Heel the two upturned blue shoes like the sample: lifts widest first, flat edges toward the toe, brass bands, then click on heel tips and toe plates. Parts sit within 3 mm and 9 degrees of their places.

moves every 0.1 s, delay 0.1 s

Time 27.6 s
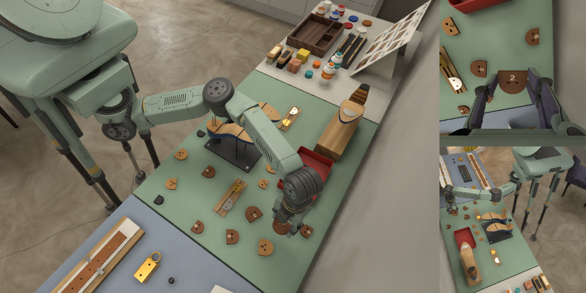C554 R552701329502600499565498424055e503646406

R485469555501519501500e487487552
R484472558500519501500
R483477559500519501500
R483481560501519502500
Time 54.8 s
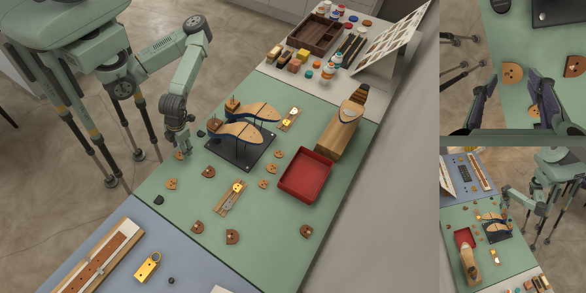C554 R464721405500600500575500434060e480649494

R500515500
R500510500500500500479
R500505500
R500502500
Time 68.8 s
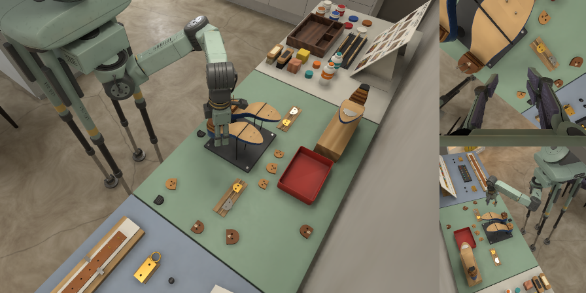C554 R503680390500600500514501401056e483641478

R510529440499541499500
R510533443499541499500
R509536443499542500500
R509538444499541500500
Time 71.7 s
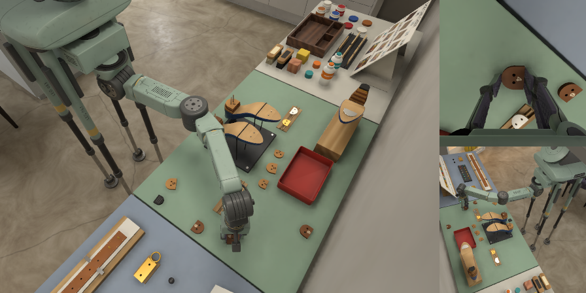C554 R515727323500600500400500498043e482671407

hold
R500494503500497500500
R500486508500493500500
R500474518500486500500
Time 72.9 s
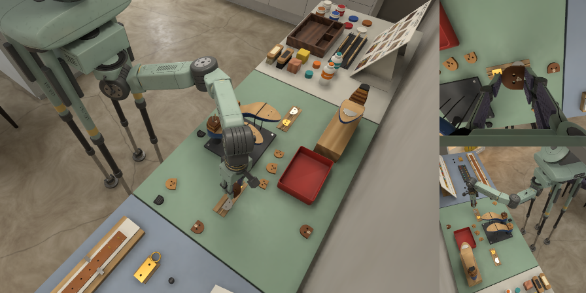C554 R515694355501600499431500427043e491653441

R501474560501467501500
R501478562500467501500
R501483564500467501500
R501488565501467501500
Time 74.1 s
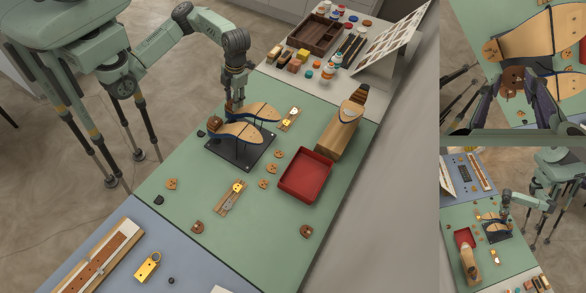C554 R514681436501600500566499425043e467644509

R501505531500484500500
R501503515500493500500
R500501505
R500500500501500500500
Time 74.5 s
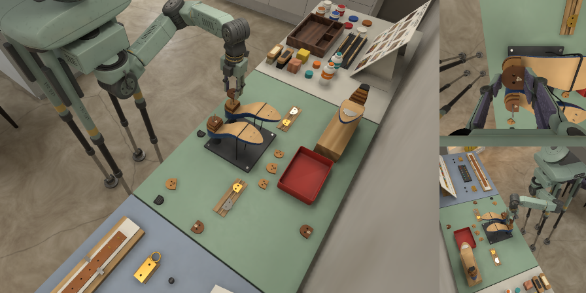C554 R514683450500600499582499443043e458644518

hold
hold
R500502500
R500505500
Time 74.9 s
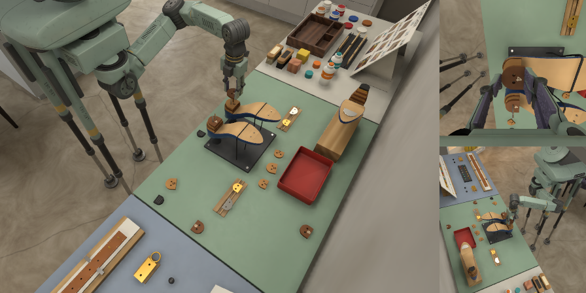C554 R514683450500600500582500443043e458644517

R500509500
R500513500
R500520500
R501527500e502515505
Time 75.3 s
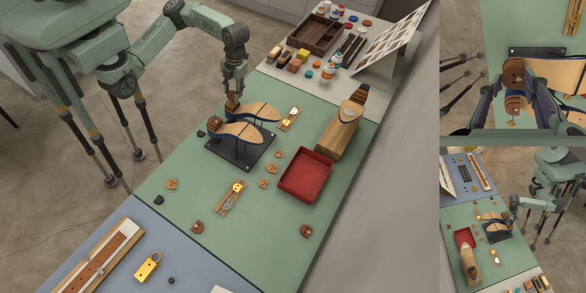C554 R514686450500600500582500443043e458645518

R501523500e502513504
R501514500e502509502
R501507500e501504501
hold
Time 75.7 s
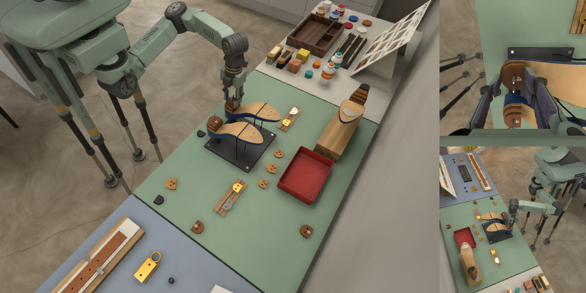C554 R514695450500600500582500443043e459650520

hold
hold
R501501500500500500510
R501501500500500500509
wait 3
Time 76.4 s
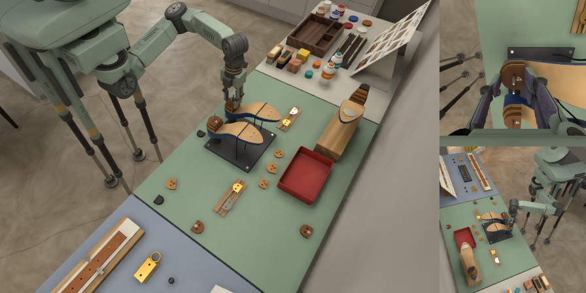C554 R514696450500600500582500443043e459651520

hold
hold
hold
R499496500
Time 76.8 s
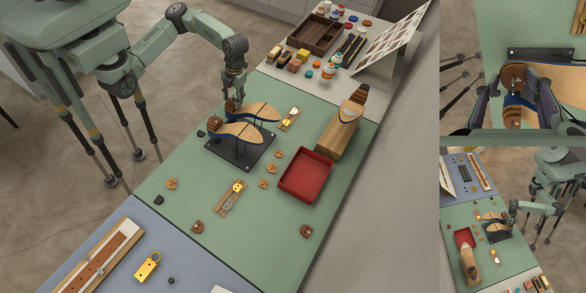C554 R514696450500600500582500443052e459651520

R500491500
R502482497500501500500
R505471492500504500500
R511464483500508500500
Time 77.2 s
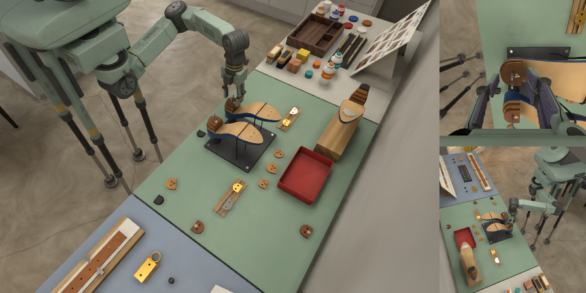C554 R515690449500600500581500442052e459649519

R519462473500513500500
R526466462500518500500
R531473454500520500500
R534484449500520500500
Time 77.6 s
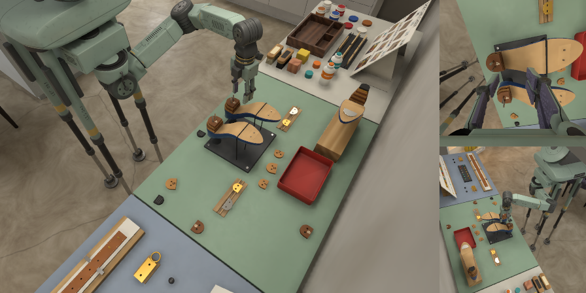C554 R524675436500600500567500426052e468642506

R536493447500521499500
R536503446500521499500
R536511446500521499500
R535521449500520498500
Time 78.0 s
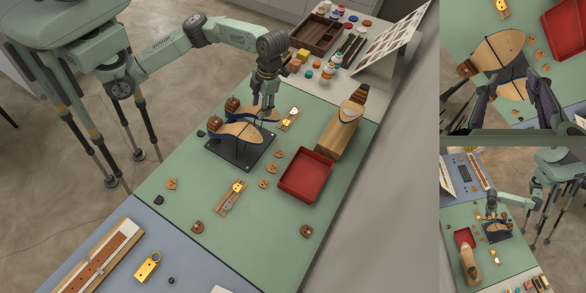C554 R539673414498600500542501409052e482641481

R534529452500521498500
R531537457500521498500
R526545463500521498500
R520553472500521499500
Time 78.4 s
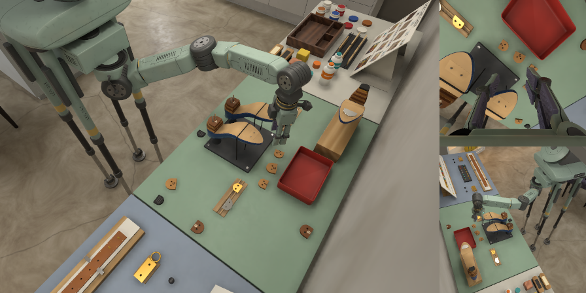C554 R553685395499600500512500401052e489647457

R512558483499520499500
R506558494499519498500
R500552503499517498500
R497541506500513499500
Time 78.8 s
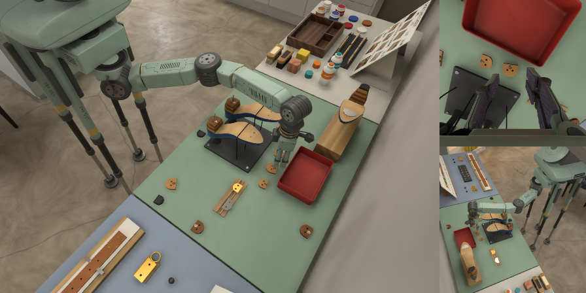C554 R557709389500600500483500401052e493659450

R496525505500508500500
R497513503500504500500
R499505503
hold
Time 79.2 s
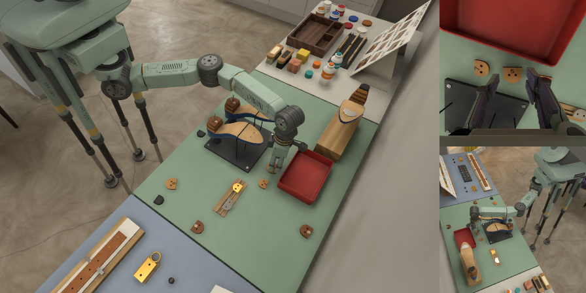C554 R556718391500600500473500404052e494665455

hold
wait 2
R500505500
R500510500500501500500
R500515500
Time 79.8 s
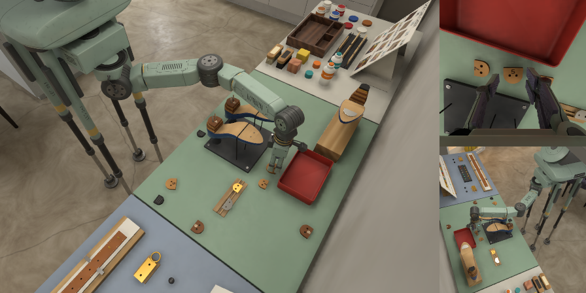C554 R556720391500600500473500404052e494665456

R500517499
R500515500
R500511500500500500484
R500506500
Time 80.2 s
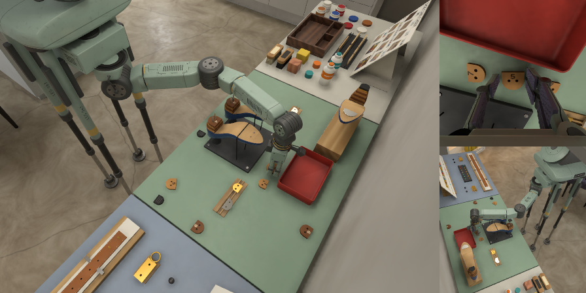C554 R556726391500600500472500404052e494668456

R500503500
hold
hold
R501494501
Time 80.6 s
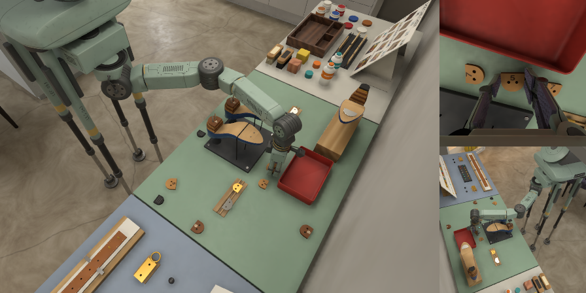C554 R556727391500600500472500404045e494669456

R502485503500501500500
R503469506499502500500
R504456509499503500500
R505446512500505500500
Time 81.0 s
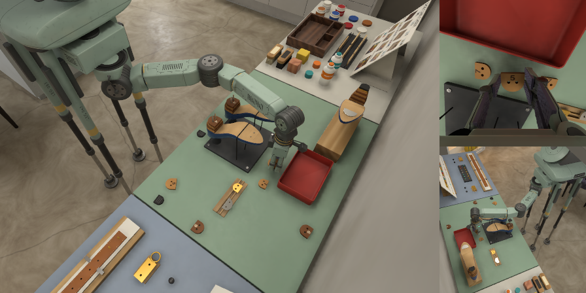C554 R557718393500600500470500404045e494666457

R504442514501505500500
R501439515501505500500
R495442516500505501500
R486447521500506501500e493478514
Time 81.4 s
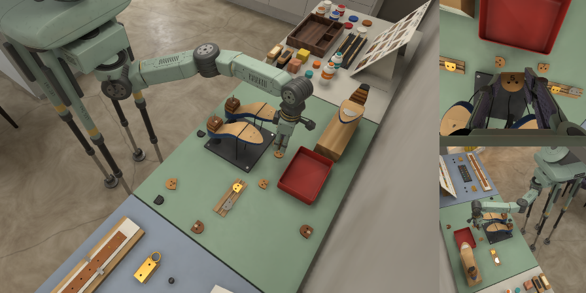C554 R558693399500600500463500407045e491654457

R478455528500506500500
R470470534500505500500
R463482540501505501500
R460496544501505502500
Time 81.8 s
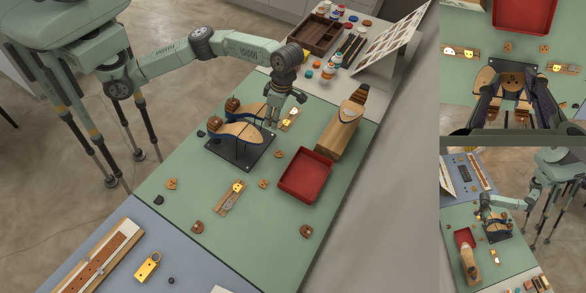C554 R547677411502600500456500410045e487645469

R460504546500505502500
R460509549500505501500e472499561
R462511549500505502500e467497557
R464513548500505502500
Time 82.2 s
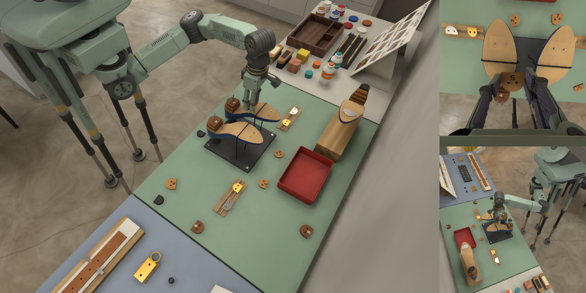C554 R530678430502600500449501414045e477645495

R468513544500505502500
R476510534500504501500
R483507523
R491504512500501501500
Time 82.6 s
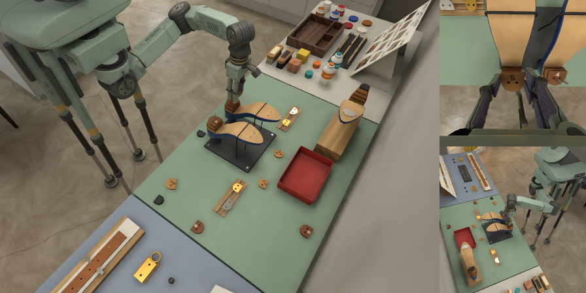C554 R517682447501600500444500417045e464647514

hold
hold
hold
R500503500e498497500
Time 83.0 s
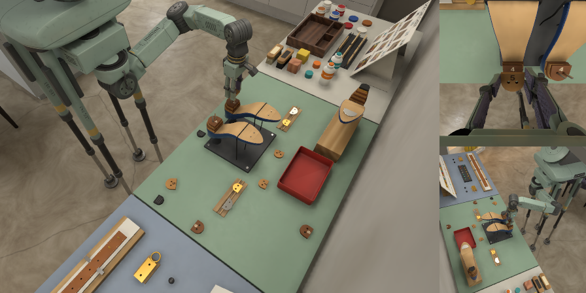C554 R516683449500600500443500418045e462648516

R501505500e496493500
R501507500e496494501
R500510500e496495502
R499517500
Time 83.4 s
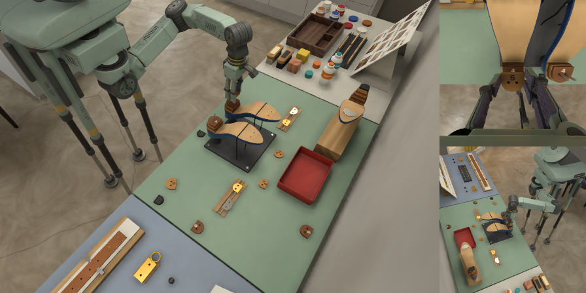C554 R516685449500600500443500418045e461646516

R500523500
R501520500
R501512500
R501505500
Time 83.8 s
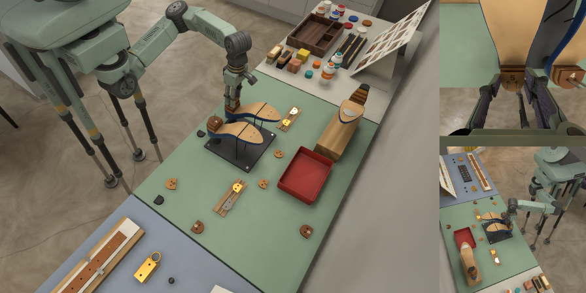C554 R516693449500600500443500418045e460648518

hold
hold
R501501500500500500510
R501501500500500500509
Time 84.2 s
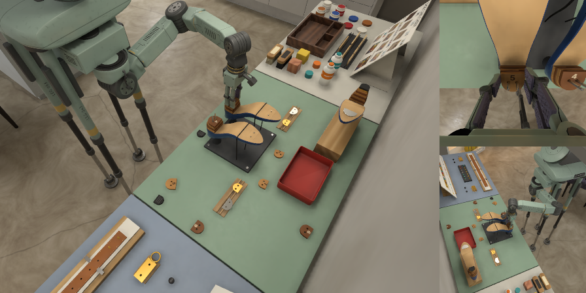C554 R516694449500600500443500418045e460649518

hold
hold
R500496500
R500491500
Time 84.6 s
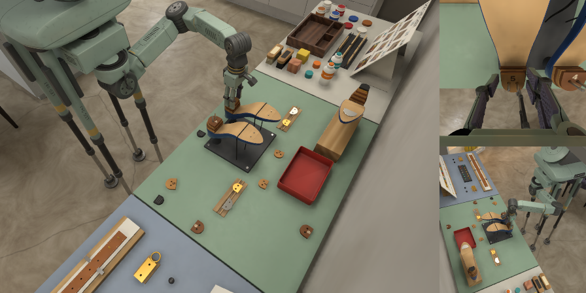C554 R516694449500600500443500418054e460649518

R498481498500502500500
R496468495500505500500
R489461486500508500500
R480462475500511500500
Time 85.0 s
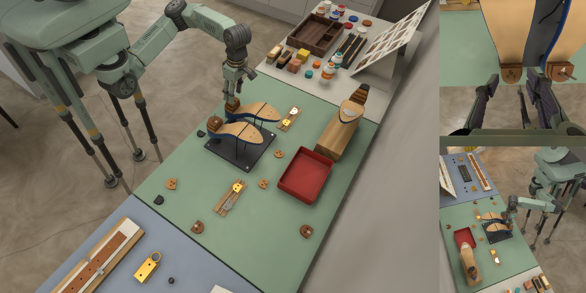C554 R515684447500600500439500421054e460645516

R471472464500513500500
R464484455500515500500
R459494450500515500500
R459502449500515501500
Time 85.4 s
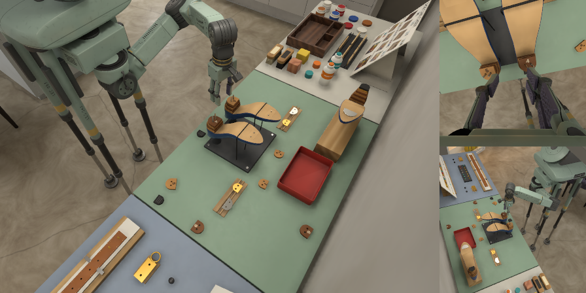C554 R502673430501600500425501434054e463638510

R459509449500515501500
R460514450500515501500
R460519450499515500500
R461525452499515500500e528513460
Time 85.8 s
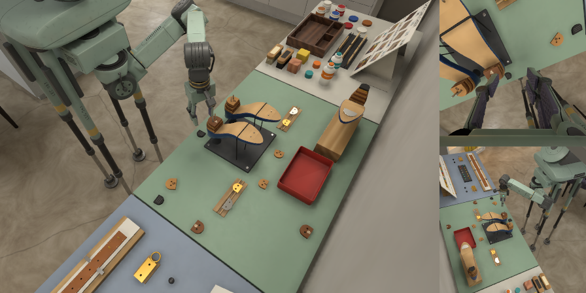C554 R485677408500600501412501453054e471635498

R463530454499515501500e530521457
R465535455499515501500e525517454
R467540458500515500500
R468545461499515500500
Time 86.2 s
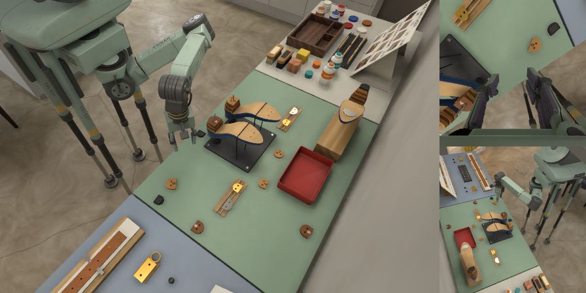C554 R470691389500600501404501473054e482640480

R473549466499515501500
R478549472499514501500
R483544478499512500500
R488535485499509500500
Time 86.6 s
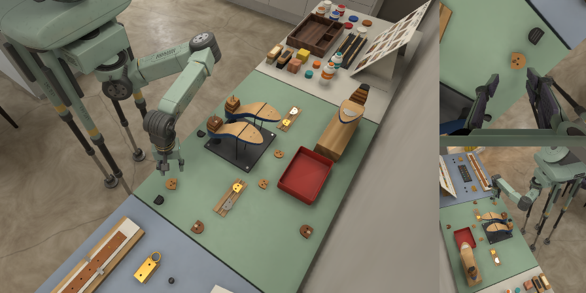C554 R459711375500600501400500494054e489646461

R493521492499505500500
R498508498499502500500
R500502500
hold
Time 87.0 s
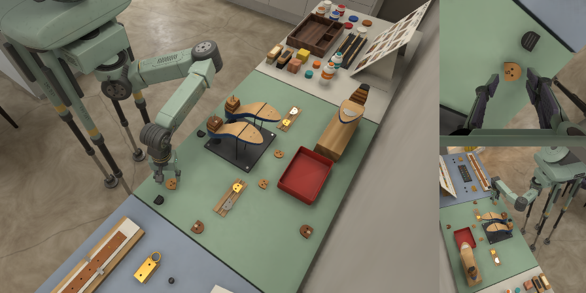C554 R457718372500600500400500501054e491651455

hold
hold
R500504500
R500509500
R500515500
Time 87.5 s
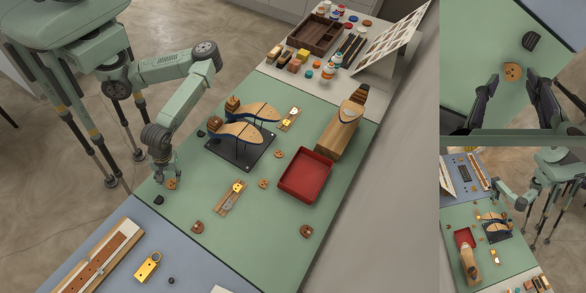C554 R457720372500600500400500501054e491651456

R500518500
R500516500
R500510500500501500478
R500505500
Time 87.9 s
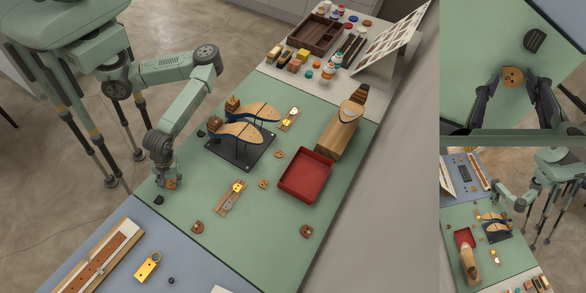C554 R457726372500600500400500501054e491654455

R500502500
R500501500
hold
hold
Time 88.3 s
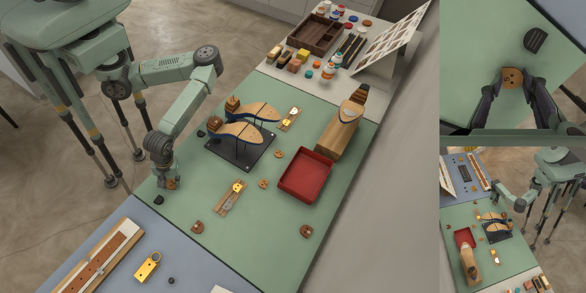C554 R457727372500600500400500502040e492655454

R502495503
R506487507500502500500
R511476514500506500490
R517466521500509500500
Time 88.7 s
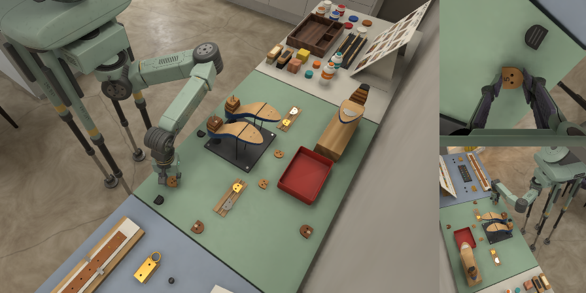C554 R458723374500600500400500504040e491654457

R523460528500511501500e494494541
R527457533500512501500
R529456536501513500500
R529458537501513500500
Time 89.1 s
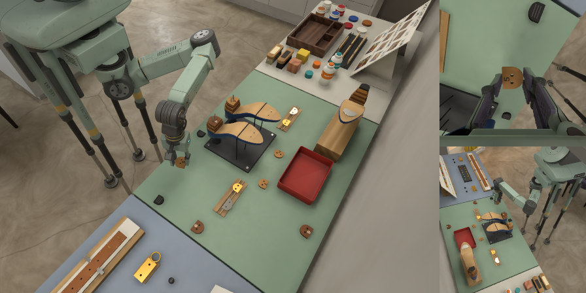C554 R468706387500600499402500521039e488651473

R531460539501513500500
R533462541501513500500
R534467542501513500500e479490537
R535474543501513500500e477488535
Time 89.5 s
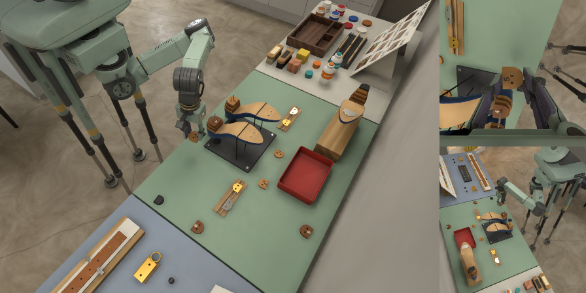C554 R481689404500600499408500539039e482650490

R534482543501513500500e475487533
R531490539501511500500e481496527
R523497528500507499500e488503518
R515501517500505499500
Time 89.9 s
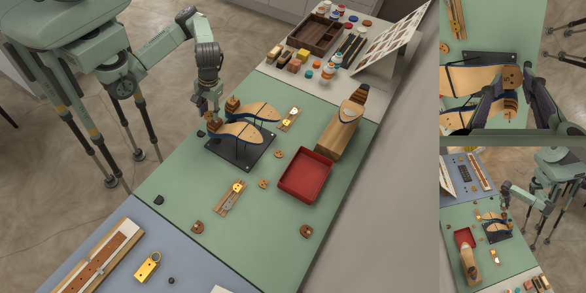C554 R494682421499600500416500554039e472646504

R507502509
R502501503
hold
hold
hold
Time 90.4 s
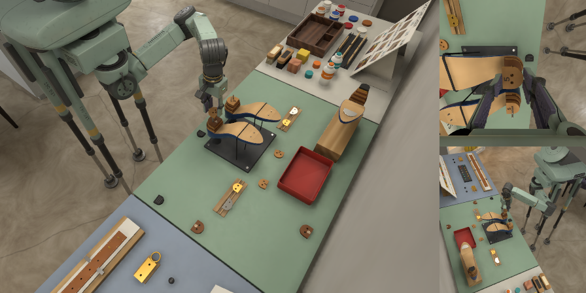C554 R497683424500600500418500557039e470648507

R500502499e499497500
R500504499e497493500
R500507500e495492502
R500511500e495495503
R500517500e498502503
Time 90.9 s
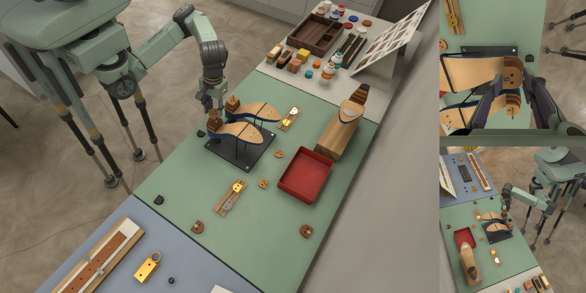C554 R497685424500600500418500557039e469646507

R500522499e501508503
R501520500e502509502
R501512500e501505501
hold
